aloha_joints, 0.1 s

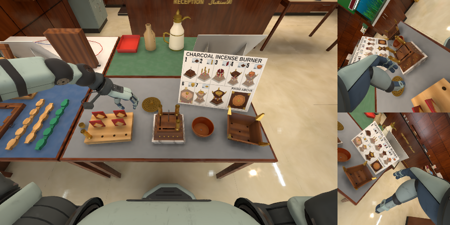R joints 165 1 -89 105 -77 -37 -20, 305 -471 419, 0 0 -100, 100 0 0, 81, tips 13 -11 103, 20 89 104, 5 90 105, -9 34 55. L joints 138 45 33 108 20 -34 -96, 467 175 203, 2 0 -100, -17 98 -1, 35, tips 13 -16 104, 20 -63 105, 5 -63 105, -8 -34 55. Torso joints 694. Base. Head 0 55. Camera 125 1 656, 57 0 -82, 0 -100 0
[2.407, 0.783, 0.568, 1.888, 0.349, -0.600, -1.683, 0.43, 0.013, -0.016, 0.104, 0.020, -0.063, 0.105, 0.005, -0.063, 0.105, -0.008, -0.034, 0.055, 2.888, 0.024, -1.559, 1.832, -1.343, -0.637, -0.355, 1.00, 0.013, -0.011, 0.103, 0.020, 0.089, 0.104, 0.005, 0.090, 0.105, -0.009, 0.034, 0.055, 0.694, 0.000, 0.000, 0.000, 0.002, 0.966]

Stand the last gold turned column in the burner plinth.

[2.506, 0.907, 0.421, 1.893, 0.416, -0.672, -1.851, 0.47, 0.013, -0.014, 0.104, 0.020, -0.065, 0.105, 0.005, -0.064, 0.105, -0.008, -0.034, 0.055, 2.889, 0.023, -1.560, 1.831, -1.343, -0.638, -0.354, 1.00, 0.013, -0.010, 0.103, 0.020, 0.089, 0.104, 0.005, 0.090, 0.105, -0.009, 0.034, 0.055, 0.694, 0.000, 0.000, 0.000, 0.000, 0.965]
